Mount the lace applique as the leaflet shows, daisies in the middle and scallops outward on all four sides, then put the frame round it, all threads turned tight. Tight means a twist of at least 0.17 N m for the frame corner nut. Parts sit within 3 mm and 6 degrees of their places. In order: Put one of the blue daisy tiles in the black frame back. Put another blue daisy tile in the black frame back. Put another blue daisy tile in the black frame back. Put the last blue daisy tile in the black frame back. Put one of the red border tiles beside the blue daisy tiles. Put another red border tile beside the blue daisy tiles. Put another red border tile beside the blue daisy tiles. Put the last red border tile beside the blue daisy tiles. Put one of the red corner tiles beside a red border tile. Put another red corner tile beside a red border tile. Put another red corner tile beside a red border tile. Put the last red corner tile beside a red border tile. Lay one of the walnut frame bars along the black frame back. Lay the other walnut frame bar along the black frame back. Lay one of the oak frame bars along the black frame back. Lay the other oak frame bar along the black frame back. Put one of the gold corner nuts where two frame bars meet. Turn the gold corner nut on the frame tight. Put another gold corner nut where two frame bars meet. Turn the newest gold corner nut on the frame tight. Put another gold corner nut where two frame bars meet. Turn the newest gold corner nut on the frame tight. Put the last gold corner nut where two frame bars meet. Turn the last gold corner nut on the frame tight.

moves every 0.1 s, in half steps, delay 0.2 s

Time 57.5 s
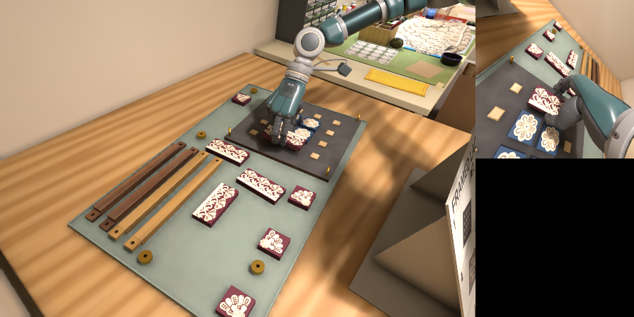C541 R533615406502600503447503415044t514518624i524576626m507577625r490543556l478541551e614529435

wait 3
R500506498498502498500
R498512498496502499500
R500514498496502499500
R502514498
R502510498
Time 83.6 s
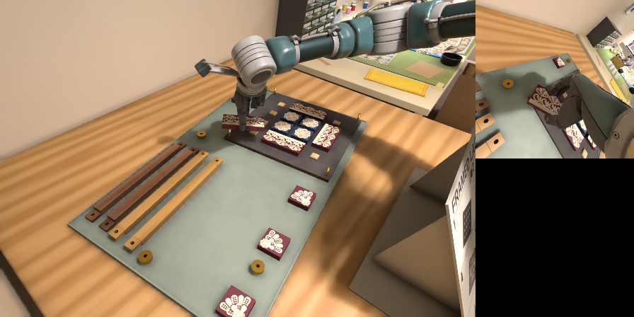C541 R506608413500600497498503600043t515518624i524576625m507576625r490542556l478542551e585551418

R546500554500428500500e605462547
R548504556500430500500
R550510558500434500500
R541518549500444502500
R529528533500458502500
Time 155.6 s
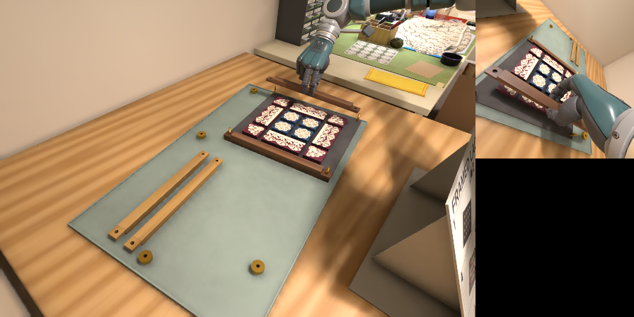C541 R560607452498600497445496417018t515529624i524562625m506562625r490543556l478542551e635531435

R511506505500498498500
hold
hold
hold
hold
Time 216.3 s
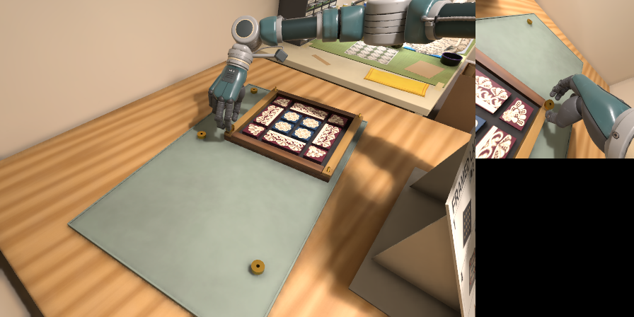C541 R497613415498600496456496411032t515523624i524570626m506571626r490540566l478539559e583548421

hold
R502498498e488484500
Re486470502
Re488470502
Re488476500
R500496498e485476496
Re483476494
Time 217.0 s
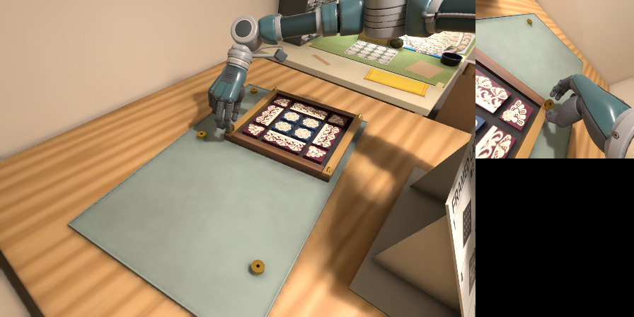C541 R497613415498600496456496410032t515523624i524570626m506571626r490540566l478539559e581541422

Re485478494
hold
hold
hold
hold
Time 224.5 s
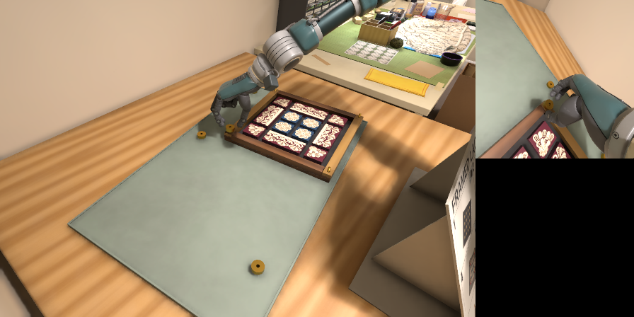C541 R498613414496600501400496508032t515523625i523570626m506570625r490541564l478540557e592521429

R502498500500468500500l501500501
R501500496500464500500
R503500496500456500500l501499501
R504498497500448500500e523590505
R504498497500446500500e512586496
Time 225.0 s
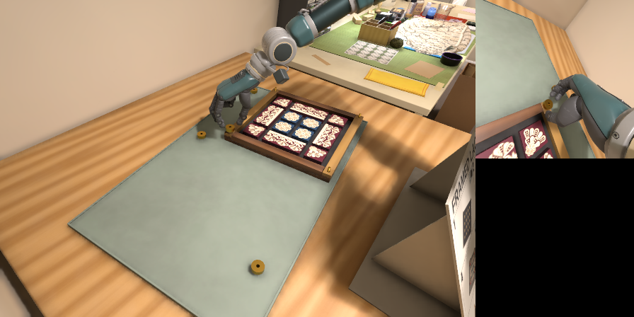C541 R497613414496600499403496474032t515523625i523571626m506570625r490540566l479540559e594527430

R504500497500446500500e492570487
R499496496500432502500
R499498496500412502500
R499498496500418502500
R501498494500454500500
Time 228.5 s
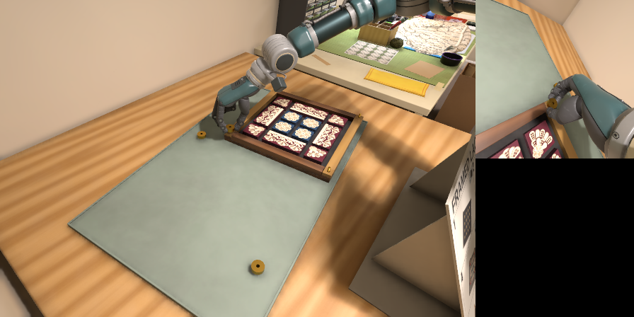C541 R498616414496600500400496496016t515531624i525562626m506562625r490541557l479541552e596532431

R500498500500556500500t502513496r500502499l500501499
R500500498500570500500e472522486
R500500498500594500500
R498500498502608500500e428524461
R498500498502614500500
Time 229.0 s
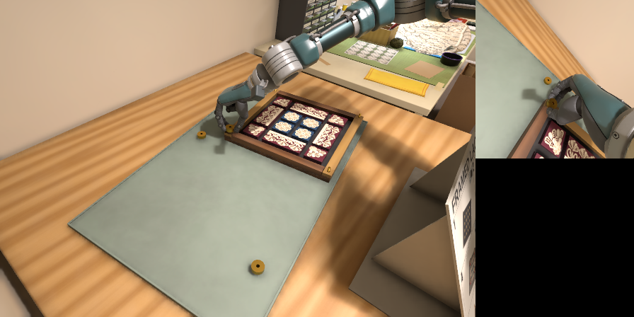C541 R497616414496600501410496544016t515531624i525562625m506562625r490543556l478542551e594536429

R498498498502616500500
R498498498500616500500e412528429
R498498498500614498500
R498498498500614498500t505515496i498495498m500496498
R499500496500586500500
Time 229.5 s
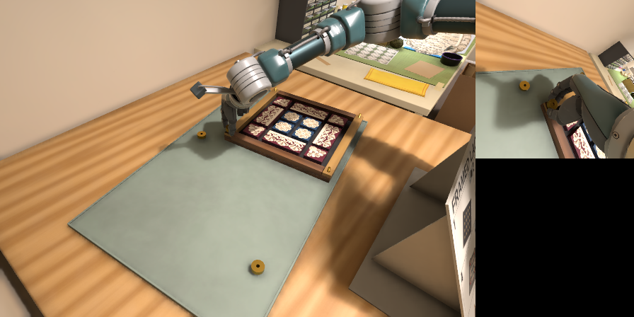C541 R497616414499600505502496600016t513530624i524560625m506561625r490543556l478542551e569545412

R499500496500540500500t506516495
hold
hold
R500494500500490500500t503510497i499495498m500495498
R500490500500474500500t501503500i500498500m500499500e515484522
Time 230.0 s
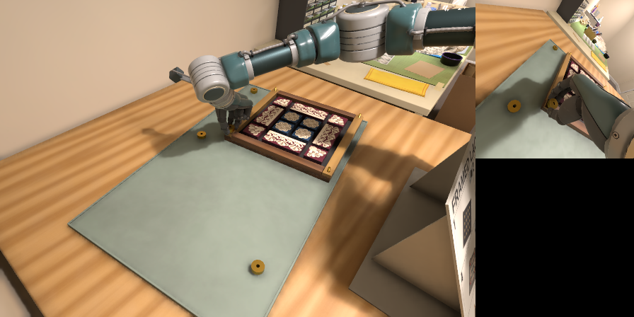C541 R496616414502600504549495587016t514531624i524561625m505562625r490543556l478542551e562548403

R500482498498438500500t499500500i500501500m500501500e535472550
R501474496498404500500t499499500i500501500m500502500e560464573
R505482495500386500500t499499500i500502500e577464579
R506494497500380500500t500497500i500504500m500503500r500500501l500500501e589470575
R504500497498380500500t501494500i500507500m501506500r500497503l500498503
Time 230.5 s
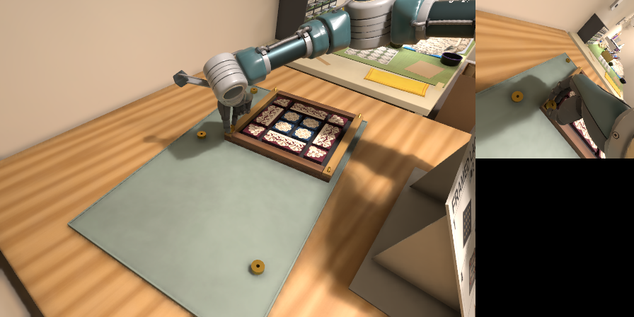C541 R496613414500600505499495600019t514530624i524563625m505564625r490543556l478542551e574541417

R504500497498380500500r500498506l501498505e588476555
R504498497500390500500r500499504l500499503
R502498498500402500500r500500502l501498503e554476527
R500498498498414500500r500500502l501498503e530468516
R500498500498432502500l501499504
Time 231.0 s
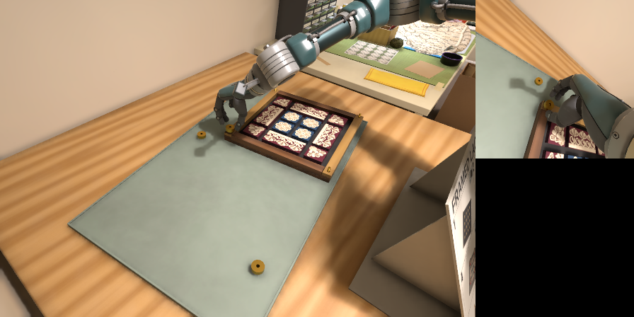C541 R498613414497600503412496548031t515524624i524570625m506570625r490541561l478540555e594535430

R500496500498448502500r500500502
R502498498498456500500r500500502
R500498500498456500500r500500502
R500498500500456502500r500500502
R500498500502454502500
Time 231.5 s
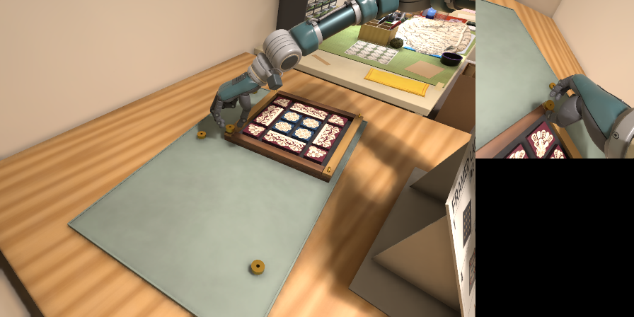C541 R498613414497600500400497495031t515523624i524570625m506570625r490541564l479539559e596529431

R502498498500452500500e506550497
R501498496500448500500e499566492
R503500496500448500500e492562487
R501498496500442500500e477558479
R502498498500424500500
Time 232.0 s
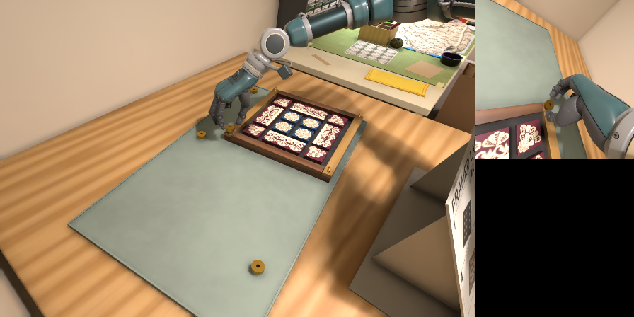C541 R497613414496600498412496452031t515523624i524570625m506570625r490541566l479539560e596541430

R502500498500408500500
R501498496500432502500
R501496494500470502500
hold
hold
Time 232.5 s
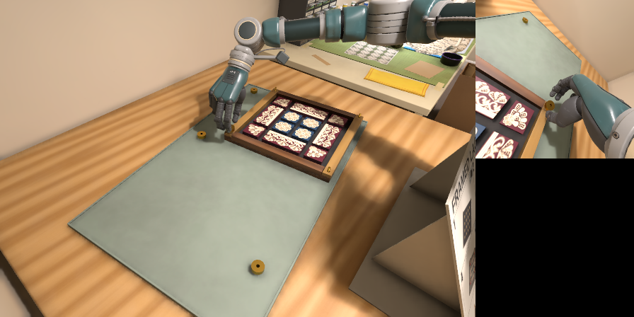C541 R497613414498600496455495411031t515523624i524570625m506570625r490541566l479539560e584548422

hold
hold
hold
Re490488499
Re488480500
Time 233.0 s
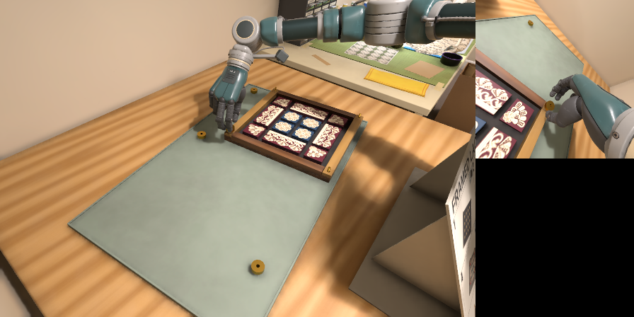C541 R497613414498600496456495410031t515523624i524570625m506570625r490541566l479539560e583548422

R500498500e488474500
Re488474500
Re486474498
Re485476496
Re485476496
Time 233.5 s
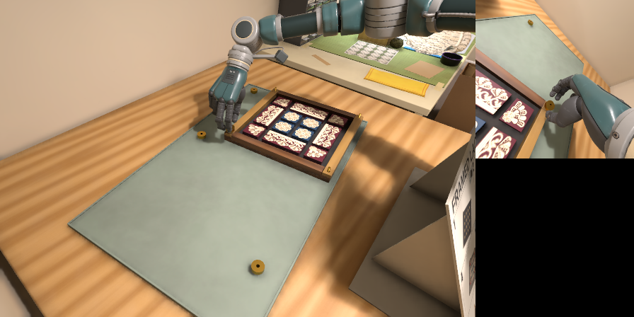C541 R497613414498600496456496410031t515523624i524570625m506570625r490541566l479539560e581541422

hold
hold
hold
hold
hold
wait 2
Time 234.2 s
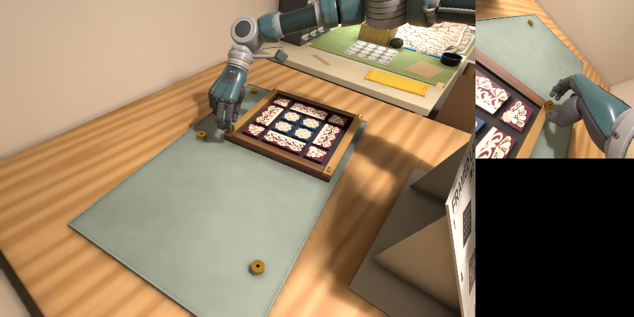C541 R497613414498600496456496410031t515523624i524570625m506570625r490541566l479539560e580537422

hold
R503496496
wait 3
R502512500t500505500i500495500m500495500
R504522499
R504518497t500505500i500495500m500495500
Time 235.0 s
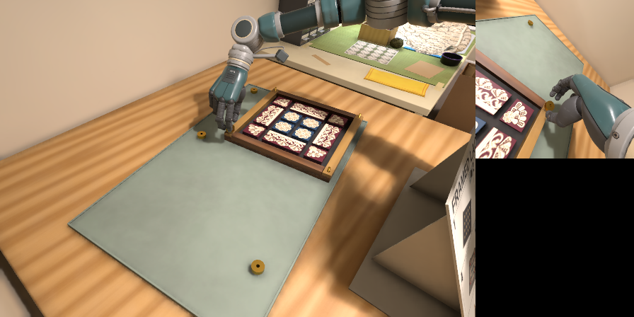C541 R498613414498600496456496410031t515524624i524570625m506570625r490541566l479539560e580537422

Rt500504500i500495500m500495500
Rt500504500i500495500m500500499
Rt500504500i500495500m500501499
R502500500500506500500t500499500
R502498498500514500500t501505499i499497499m500495499
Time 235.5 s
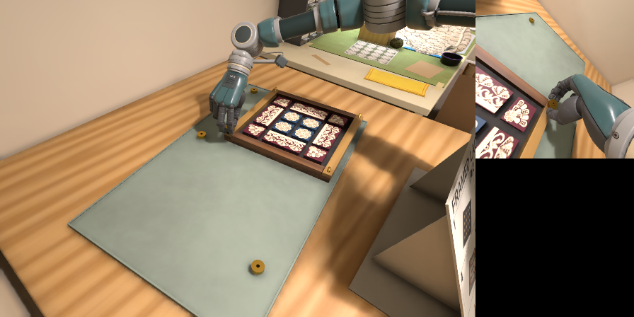C541 R498616414498600496456495410019t515530625i524562626m506565625r490541566l479539560e580539422

R504498497500530500500t501510497i498495498m500493499r500500497l500500498
R504498499502546500500t501509497i499497498m500495499l501500497
R502498500502564500500t501509497i499496498m500495498r500500497
R502500500500578500500t501509497i499494498m500493497r500500497l501501497
R502498500500574500500t501511497i499493498r500500497
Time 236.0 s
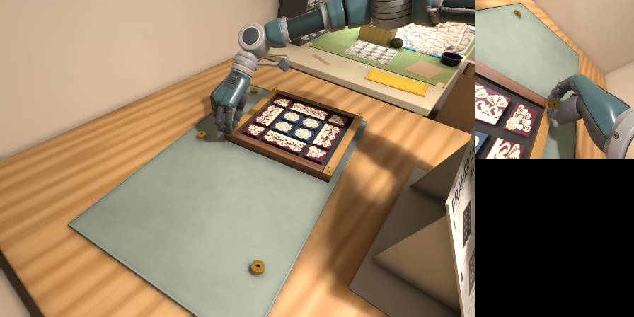C541 R498616414497600497439496421016t515531624i524561625m506565626r490541564l479539558e586537426

R502498500500548502500t501512497m499492498r500500497l500500498
R502498500500526502500i498492498m499491497r500500497l500500498e496472501
R502498500500516500500i498493498l500500498
R500498500502514500500r500501498l500501498
R502498500502514500500
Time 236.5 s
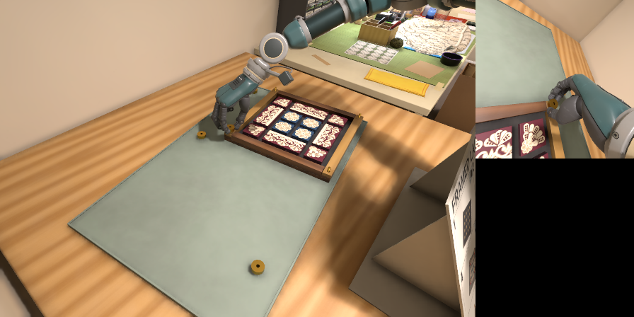C541 R498616413496600498407495462016t515532624i524561625m506565625r490540559l479539554e592526429

R502498500502516500500
R502498500500516500500t501512496r499501499l500501499
R502498502500514500500
R500498500502514500500
R500498500502514500500r500501499l500501499e476472485
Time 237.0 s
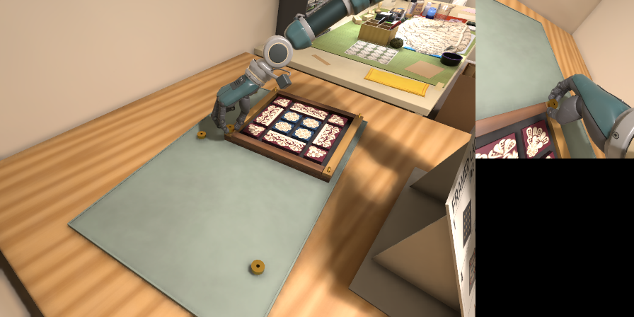C541 R498616413496600498403495475016t515532624i524561625m506565625r490542557l478541552e589519428

R502498500502514500500e480476487
R502498502502516498500e489486491
R502498502502516498500e496496497
R504498499500514500500
R504498499500516500500e506502503
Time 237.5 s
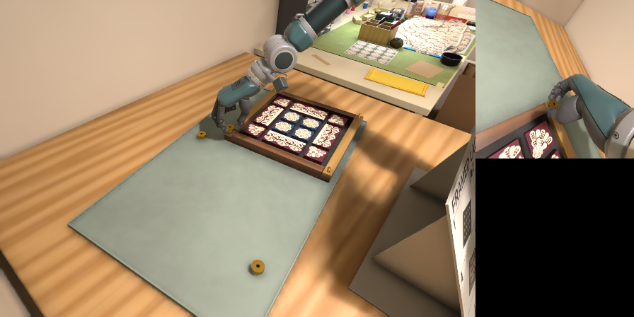C541 R498616413496600499401496488016t516532624i524561625m506564625r490543556l478542551e584513425

R504500497502522500500
R504500499502534500500t499512496
R504498501500542500500
R502500502502544500500
R502498502502544500500
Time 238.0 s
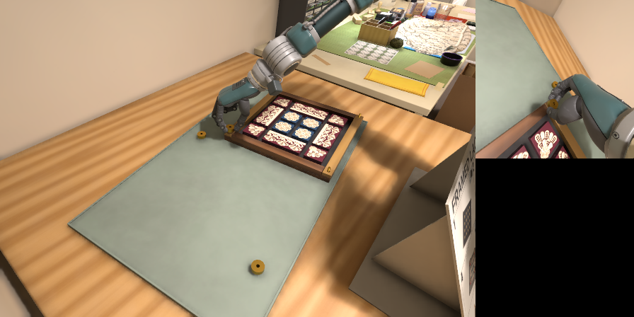C541 R498616413496600500400496506016t515532624i524561625m506565625r490543556l478542551e589520428

R502498502502552500500e485514494
R502500500502578498500
R502500500502602498500e441520467
R502500500502614500500
R502500500502616500500e413526441
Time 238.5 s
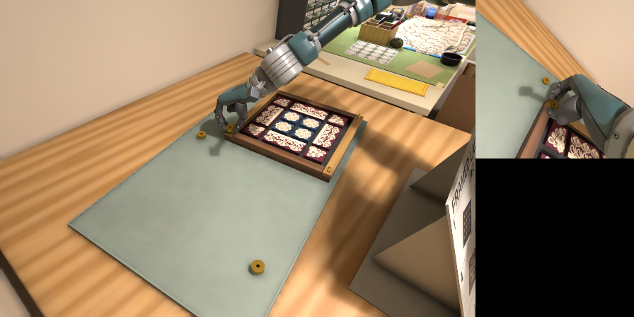C541 R497616413497600502421496561016t515532624i524561625m506564625r490543556l478542551e584528425

R502500498502614498500
R502498498500614498500
R502500498500614498500e425534419
R503500496500600498500
R503498494502558500500
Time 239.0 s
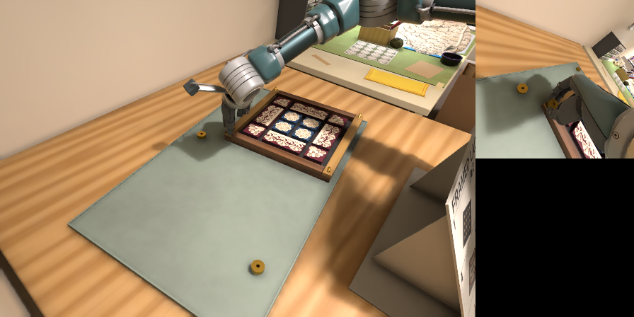C541 R497616414500600504505496600016t515531624i524560625m506564625r490543556l478542551e567534413

hold
hold
R503496496500488498500t499512497i499494498m500494497
R503490496500472498500t499505499i499497499m500497499
R504482497500434500500t499500500i499500500m500501500e532464546
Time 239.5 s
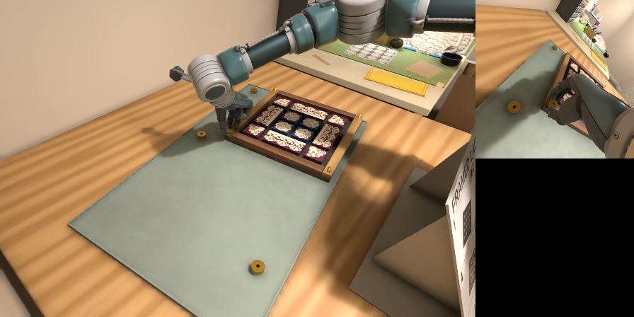C541 R497616414502600504549495587016t516531624i524561625m506563625r490543556l478542551e560538403

R504474499500398502500t499499500i500501500e556444569
R506480499500382500500t499499500i500502500m500502500
R504494499500378500500t500497500i500504500m500504500r500500501l500500501
R502500498500376500500t500494500i500508500m500506500r500500503l500498504e585474565
R502498498500378500500i500507500r500499503l500499503
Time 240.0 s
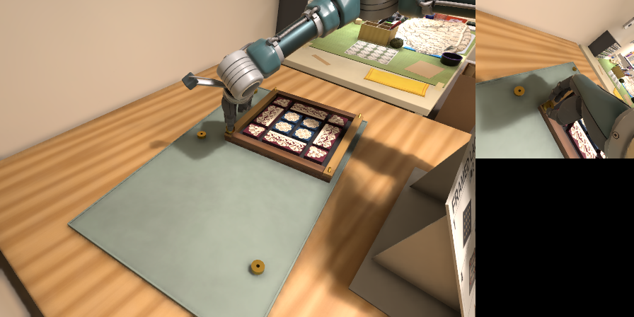C541 R497612414500600505487495599019t515530624i524562625m506565625r490543556l478542551e570529416

R503496496500384500500r500498506l501499504e576480542
R503496496500392500500r500499504l500500503
R501496496498414502500r500500504l501498505e532472514
R502496498498444502500r500500502
R500494498500464502500r500500502
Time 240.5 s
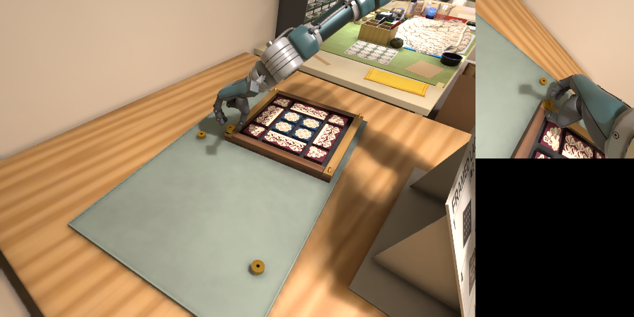C541 R498613414498600502407497537031t515524624i524570625m506570625r490541562l478540556e590523428

R501496496500470502500r500500502
R502498498500470502500
R502498498500470500500r500499501e485480490
R500498498500472500500
R502500498500472500500
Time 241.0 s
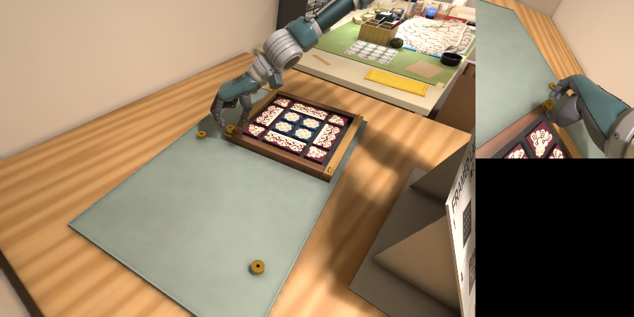C541 R498613414496600500400496496032t515524624i524570625m506570625r490541566l479539559e589515427

R503500496500468500500
R506500497500460500500
R506498497500452500500
R504498497500448500500
R502498498500446502500
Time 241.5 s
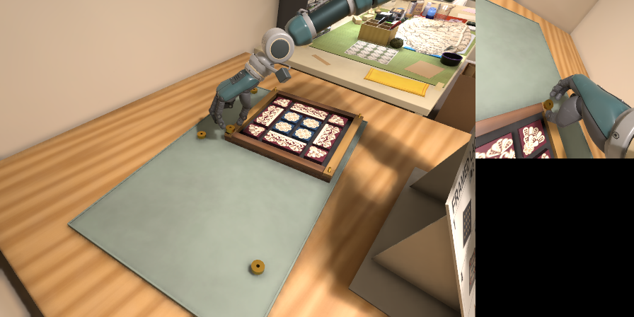C541 R498613414497600499406496466032t515524624i524570625m506571625r490540566l479539559e595529431

R501498496500434502500
R502500498500414500500
R499498496500416500500
R499498494500450500500
hold
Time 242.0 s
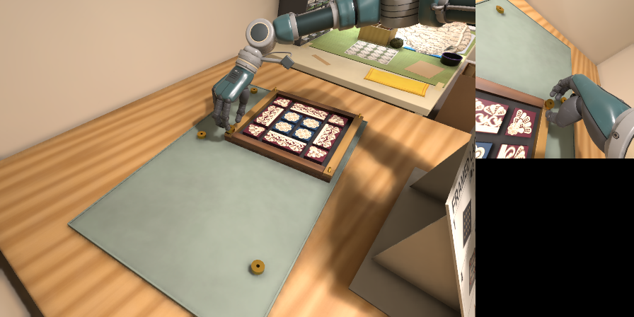C541 R498613414498600496444496417032t515524624i524570625m506571625r490540566l479539559e584541424

hold
hold
R502498498
Rt500501500i500498500m500499500
R502510498t500504500i500495500m500496500
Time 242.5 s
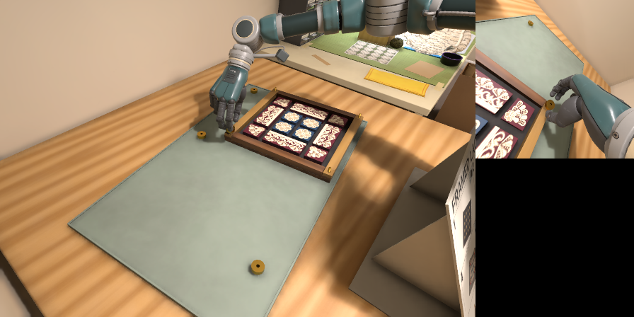C541 R498613414499600496456496410032t515524624i524570625m506571625r490540566l479539559e582542423

R502524498t500504500i500495500
R502522498t500504500i500495500m500496500
Rt500504500i500495500m500501500
Ri500499500m500501500
Rt499503500
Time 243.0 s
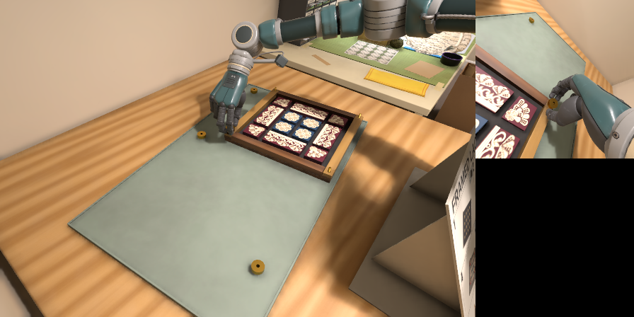C541 R498616414499600496456496410022t516528624i524565626m506567625r490540566l479539559e581544422

R502498500500504502500t499503500
R502498498500512502500t500504500e511492509
R504498497500526500500t500504500
R502498498500542500500t500501500i500497500m500499500
R502498498500558500500t501505498i499495499m500496499r500500498l500501499
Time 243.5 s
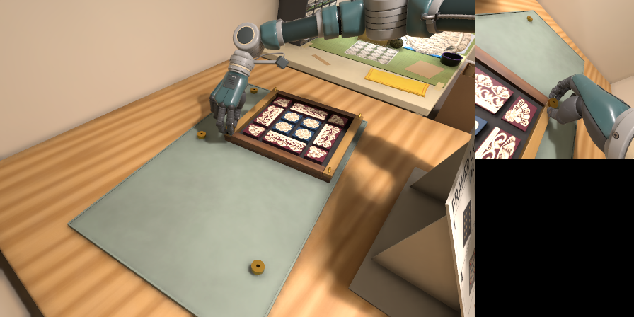C541 R498616414498600496452495412019t515532624i524565626m506568625r490540566l479539559e583543423

R502498498502568500500t502510497i499492498m500494498r500500497l501500497
R502498500502574500500t502512496i498492497m500494498r500500497l501501497e531456522
R500498500500562502500i498491497r500500497
R500498500500542502500r500500497l501500498
R498498500500532500500r500500497l500500498
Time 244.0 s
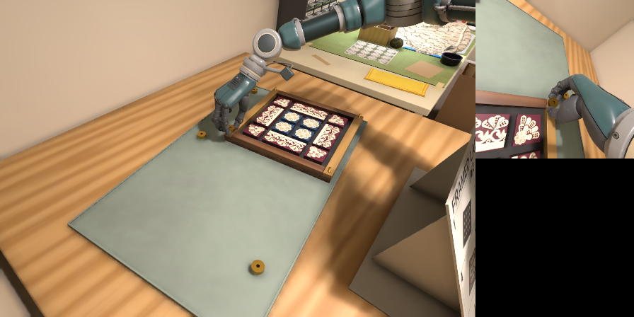C541 R498616414497600498411496454016t515534624i525564626m506567625r490540563l479539556e595533430

R498498500502530500500r500500497l500500498
R498496500502530500500
R500496500502530500500t500512496i498492498r500501497l500501498
R500498500502530500500e481470490
R500498500502532500500e504502501
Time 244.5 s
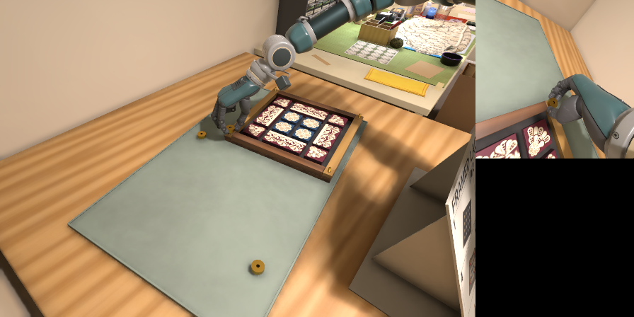C541 R498617413496600499402496482016t516534624i524564625m506566625r490540559l479540554e591522429

R500498500500542500500r500501499l500501499e520540512
R500498502502550500500
R500498502502554500500
R498498502502558500500t502512496r499501499
R498500502502578500500
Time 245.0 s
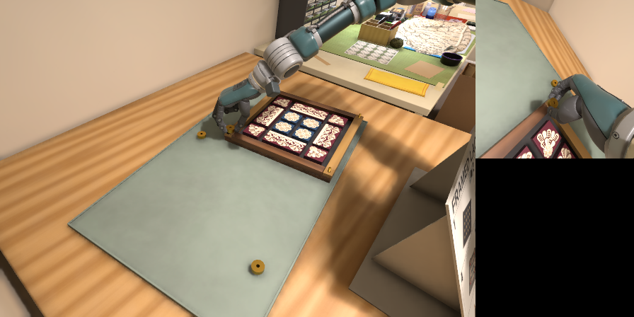C541 R498616413496600501402496518016t515534624i524564626m506566625r490541557l478541552e593528430

R498500502502602500500e446528471
R498498500502614500500
R498500500502616500500e414524445
R498498500502616500500
R500498500502616498500
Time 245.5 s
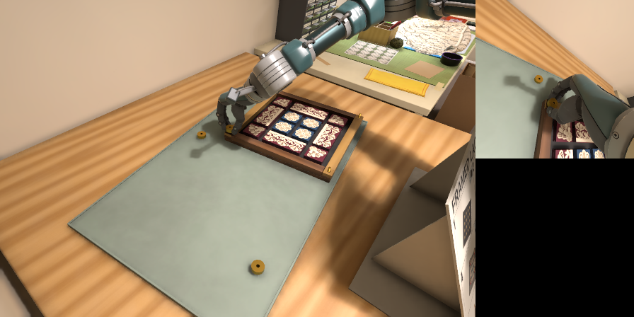C541 R497616413497600503448496585016t515532624i524563625m506565624r490542556l478542551e579536422

R500498500502616498500t501514496i499495498m500498499r500501500l500500499e421532420
R500498500502610498500
R502498498500572498500
R506498497500528498500t504515496
R506498497500506498500
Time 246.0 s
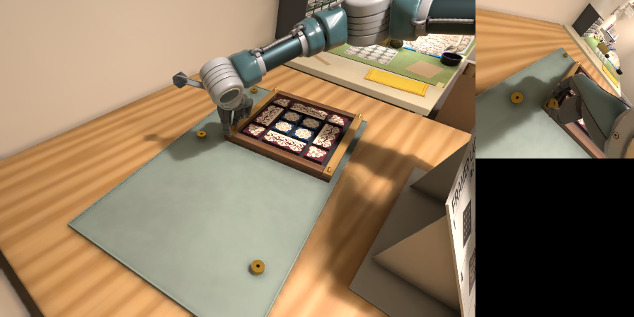C541 R496616414501600505544495590016t513533624i524562625m506566624r490543556l478542551e562543404

hold
hold
R504496499500490498500t502511497i499495499
R504490499500474498500t501504499i500498500m500499500
R504482499500436500500t500499500i500501500m500501500e537470550
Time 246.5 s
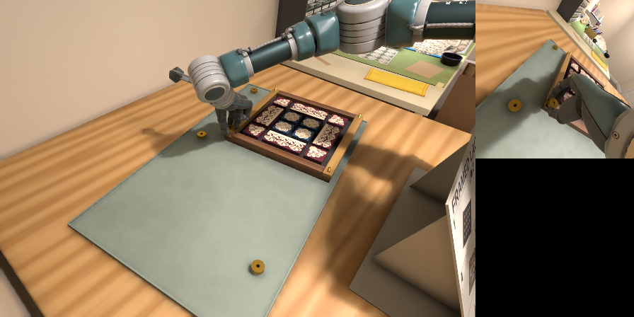C541 R496616414502600504549496587016t514533624i524563625m506566624r490543556l478542551e561543403

R506476499500400500500t499499500e560456573
R508482497500382500500t499499500i500503500m500502500e575458577
R505494495500378498500t499498500i500503500m500503500e582468570
R503500496500378498500t500493500i500505500m500506501r500498503l501499503
R504500497500380500500i500505500m500504501r500497504l500499503e590478555
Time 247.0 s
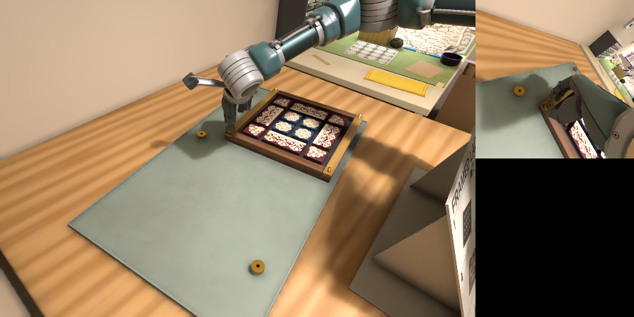C541 R497613414499600504475496597021t514530624i524565625m506567624r490543556l478542551e578534421

R504498497500386500500m500501501r500498506l501498506
R504498497500390500500m500499500l500499503e554470527
R502498498500412502500e528464514
R500496498498442502500r500500502l500500502
R500496498498460500500r500500502
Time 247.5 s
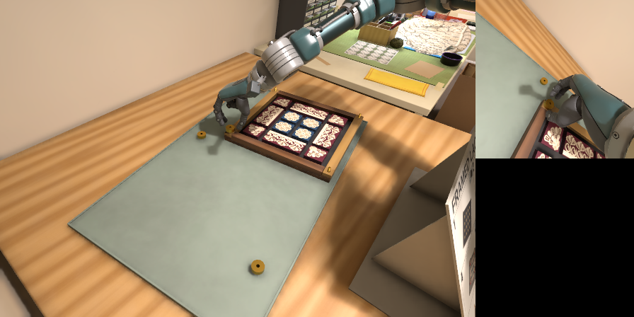C541 R498613414497600502404497528032t514524624i524570625m506571625r490540563l478539556e594527430

R502498498500464500500r500500502
R502498498500464502500r500500502l501500502
R500498498500464502500
R500498500502464500500
R502498498500458500500
